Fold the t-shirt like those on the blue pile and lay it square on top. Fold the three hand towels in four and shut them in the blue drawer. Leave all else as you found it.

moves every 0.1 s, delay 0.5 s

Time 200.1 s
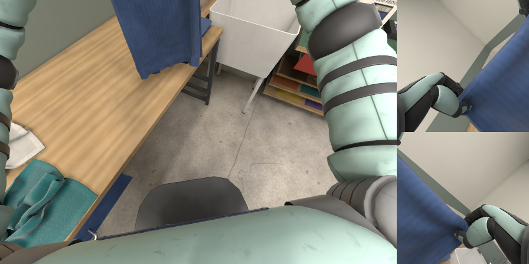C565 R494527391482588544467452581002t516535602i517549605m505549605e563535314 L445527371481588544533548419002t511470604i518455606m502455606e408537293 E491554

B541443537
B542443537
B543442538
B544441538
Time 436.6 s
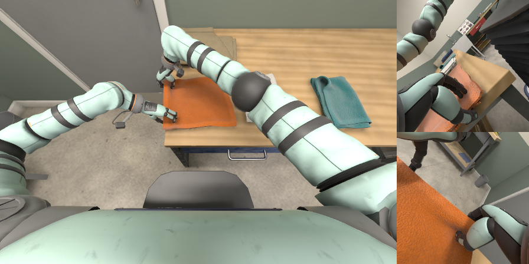C568 R467618351524597500403524499005t513535600i515553603m503555603e529564301 L467618310525597500403525499036t513487604i517438605m503438605e378577265 E500557

R499498498t503528484i498475488e496495500 L499499499i500507499m500505500
Rm500489495 L498499499i500508499m500505500
R499497498t503530483i498474487m501488495 L498499499m500505500
Rt503530482 L499499499i500506500m500506500
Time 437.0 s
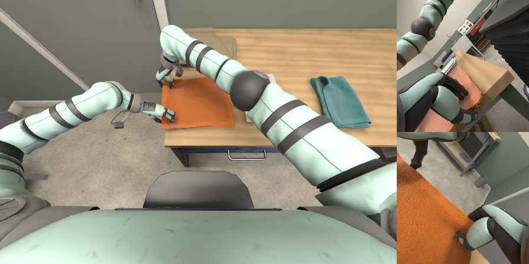C568 R466618351524597500403524500004t514535600i516552604m504552603e527563301 L466618310525597500403525499032t513488604i517443606m503443605e377576265 E500557

L499499499i500506500m500506500
Ri498472486m500487494 Li500507500m500506500
Rt503530481 Li500508498m500506499
Li500508498m501507499
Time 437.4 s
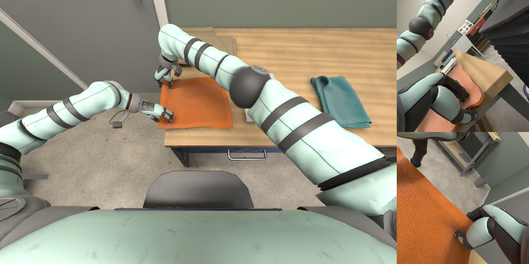C568 R465618351524597500403524500004t515535601i518551605m503551604e527561301 L465617309525597500403525499026t513487604i518449606m503448605e377575264 E500557

Rt503531481 Lm501507499
Rm500487494 Lt500495500m500504500
Lt501478496i498511495m500505497
R501498498i498472485 L501500499t503463488i497520488m501510493
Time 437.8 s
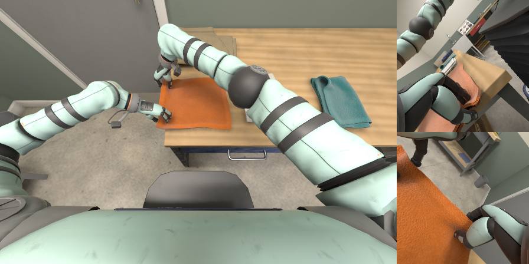C568 R464618351524597500403524500003t515535602i518551605m504551605e526560301 L464617309525597500403525499021t513487605i518454606m503454606e377575264 E500557

R502494498 L502496499t505458481i495524484m502514491
R504490498m501486493 L503491499m502514492
R505487498 L504489499t504462481
R505486498 L505488499t504462481
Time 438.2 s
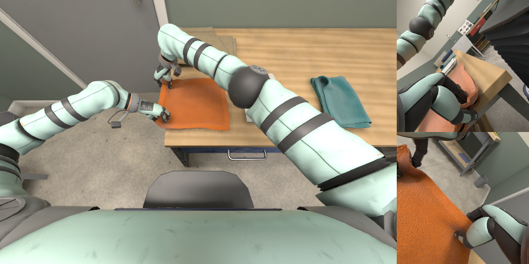C568 R464618351524597500403524500003t515535602i518551606m504550605e526560301 L464617309525597501403525499015t513487605i518461605m504459606e376575264 E500557

R505487498t504532480i498471485 L504487499t504461480
R505488498e504492503 L503487499
R503491498e501493502 L503491499
hold
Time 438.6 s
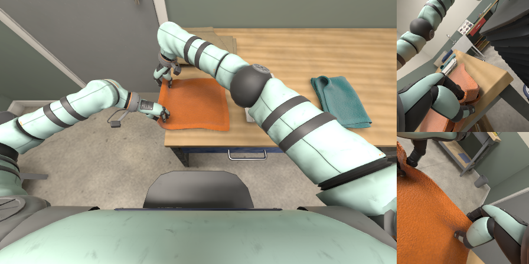C569 R465616351524597500403524499003t515535602i518551606m503550605e528560302 L465615309525597500403525499001t514478604i518463603m503463603e377574264 E500557

Lt504461480
hold
hold
R502496498500500501500 L503497499500500501500
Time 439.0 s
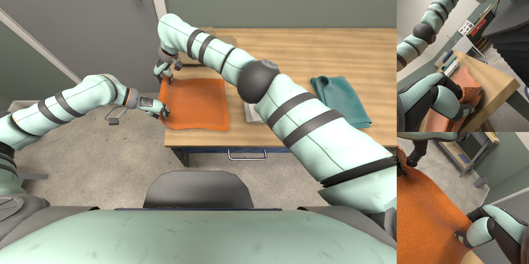C568 R466611350524597500403524499003t515535602i518551606m502549605e531558303 L466611309525597500403525499001t514477604i518463604m504463604e376572266 E500557

R504494498500500503500 L505495499500500502500
R506493498500500504500 L507494499500500503500
R507492499500500505500 L508493499500500504500
R508491499500501507500 L510491499500500505500
R509489498500501508500 L512489499500501506500
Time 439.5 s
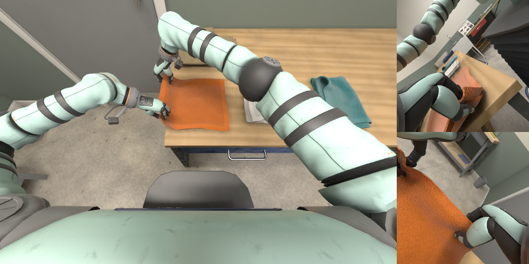C568 R466610351524597500403524500003t515534602i518551606m502549605e532558304 L466610309525597500403525499001t514477604i518463604m504463604e376572266 E500557

R511487498500500508500 L513488499500501506500
R512486499500500508500 L514488499500500506500
R513486499500500508500 L515487498500500507500
R514486498500500507500 L516486498500500507500
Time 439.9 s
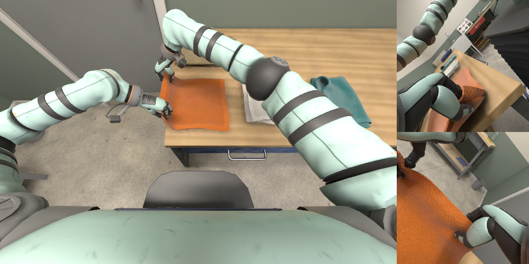C568 R468608351519598500402519499003t515535602i518551606m502550605e537559305 L469608309521598500402521499001t514477604i518463604m504463604e378570269 E500557

R516486498500500507500 L516485499500500505500
R518486499500500506500i498470484 L517485499500500504500
R519487499500500506500 L519486499500500505500
R520488499500500506500 L520488498500500505500
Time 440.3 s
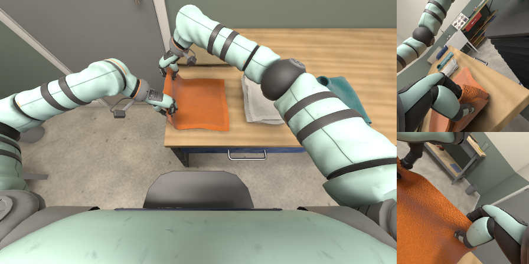C568 R471603351507600500400507500003t515535602i518551606m502550605e548561307 L474604309512599500401512500001t514477604i518463604m504463604e382566277 E500557

R521490499499500506500 L521489498500500504500
R522492499499500506500 L521491499500500504500
R523496499500500505500 L521495499500500504500
R522498499500500505500 L522497499501500504500
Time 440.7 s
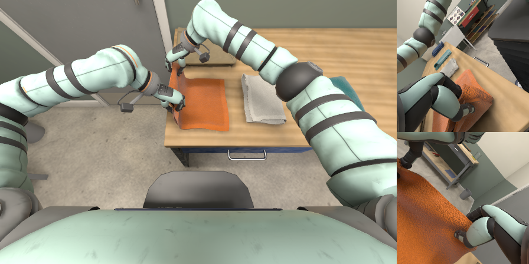C568 R478598350497600500400497500003t515535602i518552606m502550605e558563307 L480598309503600500400503500001t514477604i518463604m504463604e388562286 E500557

R522501499500500506500 L523499499501500504500
R522503499500500506500 L522502499500500504500
R521505499500500506500 L521505499500500504500
R519507499500500506500 L519507498500500505500
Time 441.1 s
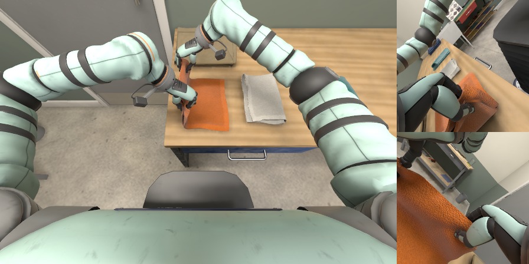C568 R486594350488599500401488500003t515536602i518552606m502550606e568565305 L489594309496600500400496500001t514477604i518463604m504463604e397557295 E500557

R517508499500500506500 L518508498501500505500
R516509499500500506500 L517509499501500505500
R516511499500500506500 L516510499500500505500
R515512499500500506500 L515511499500500504500
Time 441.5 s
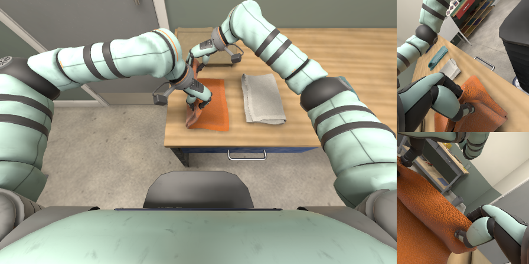C568 R496594351479598500402479500003t515536602i518552606m502550606e577570301 L498594309489599500401489500001t514477604i518463604m504463604e408555301 E500557

R513512499500500506500 L513512499500500504500t505460479
R511511499500500506500 L511511499501500504500
R509510499500500505500 L509510499501500504500
R508509498500501504500 L508509498500500503500
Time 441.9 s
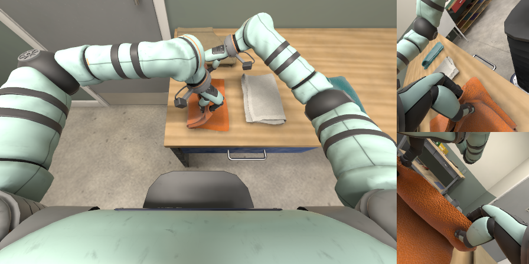C568 R503599351470595500405470500002t515536602i518552607m502550606e583575297 L506599309481598500402481500001t514477604i518463604m504463604e419555305 E500557

R506507499500501503500 L507506498500500502500
R504504499500500502500 L504504499
R502502499 L502502499500500501500
hold
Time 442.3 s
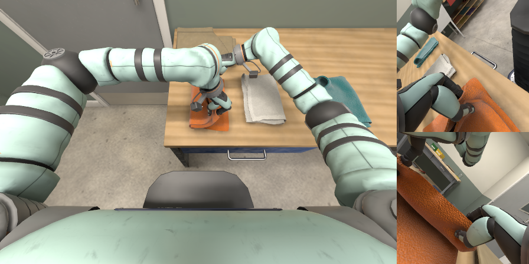C568 R509604351461592500408461500002t515537602i518553607m502550606e585581292 L512604309475597500403475500001t514477604i518463604m504463604e428556307 E500557

hold
hold
hold
hold
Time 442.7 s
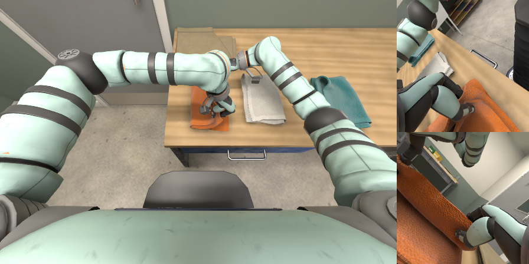C568 R512608351457590500410457500002t515537602i518553607m502551606e586584290 L515608309471596500404471500001t514477604i518463604m504463604e433557307 E500557

R498498499 L498498499
hold
R498498499
L499499499
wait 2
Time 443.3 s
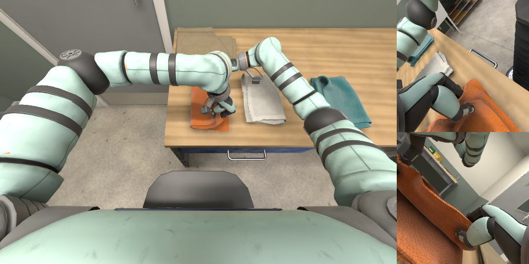C568 R512608351457590500410457500002t515537602i518553607m502551606e586585290 L515608309470595500405470500001t514477604i518463604m504463604e433557307 E500557

R502500499 L501500499500500499500
R503502499500500499500 L503502499500499498500
R504503499500500498500 L505503498501499498500
R504503499501500498500 L505504498501500497500
R504503499501500498500 L504504499500500497500
